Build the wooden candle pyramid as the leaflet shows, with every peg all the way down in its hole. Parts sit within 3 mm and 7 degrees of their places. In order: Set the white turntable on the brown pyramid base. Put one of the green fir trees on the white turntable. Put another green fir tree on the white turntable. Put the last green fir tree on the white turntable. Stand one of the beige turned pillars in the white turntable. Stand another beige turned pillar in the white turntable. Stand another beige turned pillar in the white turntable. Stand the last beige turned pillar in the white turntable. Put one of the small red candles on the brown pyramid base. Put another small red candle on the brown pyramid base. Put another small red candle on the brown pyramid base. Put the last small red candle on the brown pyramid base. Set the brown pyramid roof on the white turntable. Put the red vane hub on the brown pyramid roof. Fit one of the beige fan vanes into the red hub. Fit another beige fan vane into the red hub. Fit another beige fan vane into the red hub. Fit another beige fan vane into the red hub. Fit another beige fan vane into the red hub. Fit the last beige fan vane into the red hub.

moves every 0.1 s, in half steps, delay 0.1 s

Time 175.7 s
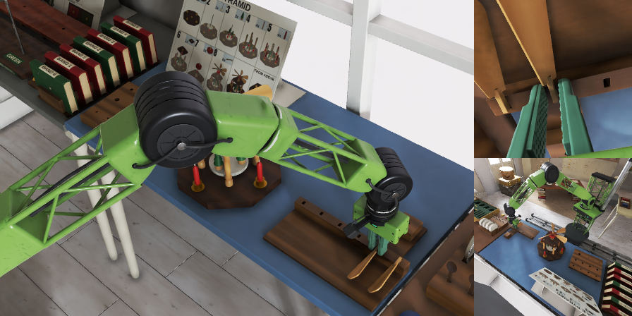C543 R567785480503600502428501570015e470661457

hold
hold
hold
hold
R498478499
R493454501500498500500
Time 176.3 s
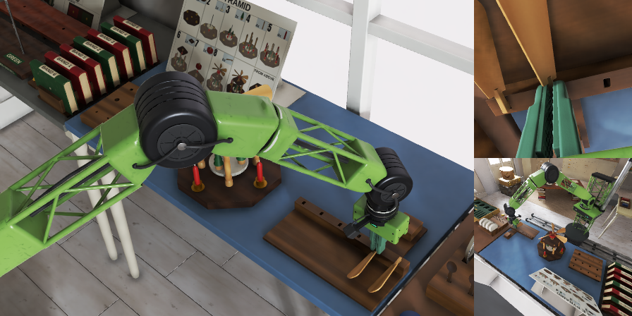C543 R567786480503600502428501570004e470661457

R472438519500486500500
R450440544497472501500
R432446562497462501500
R424448569497458501500
R421452570496456503500
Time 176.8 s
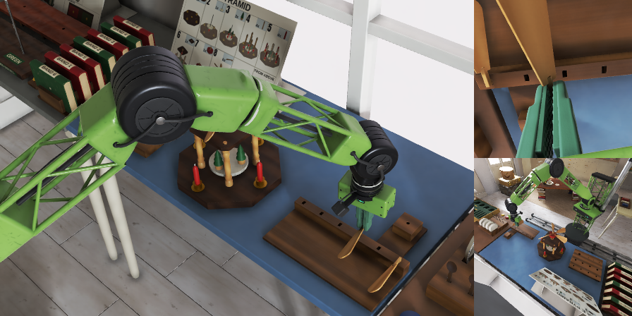C543 R557772489503600502417501556004e461648461

R420452572496456503500
R420452572497456501500
R420450572496456500500
R420452572496456500500
R422454572497456501500
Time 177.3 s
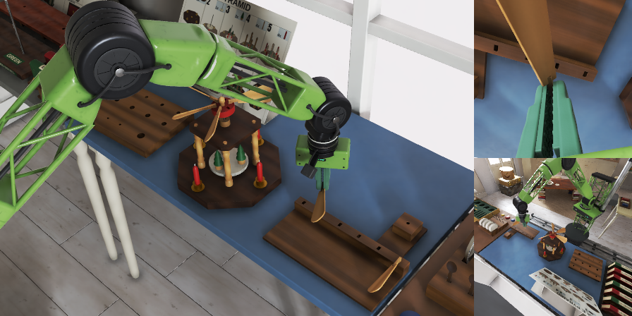C543 R536758508503600499402503518004e444633472

R422450572497456501500
R422450572496456500500
R420452572496456500500
R422452572498456499500
R422452572498456499500
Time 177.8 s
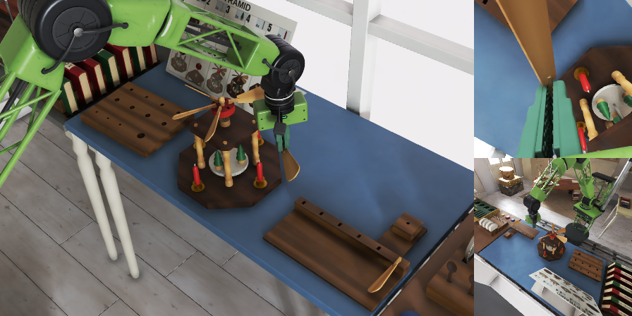C543 R515745527504600497403503476004e427621481

R422452572498456499500
R424452573498458499500
R426456570498460499500
R436468559498464499500
R449484546499470497500
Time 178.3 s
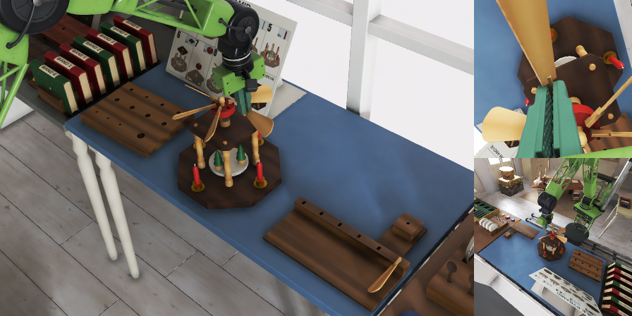C543 R495733547507600497420504440004e410612488

R469506529498482499500
R486518513500492500500
R498518504
hold
hold
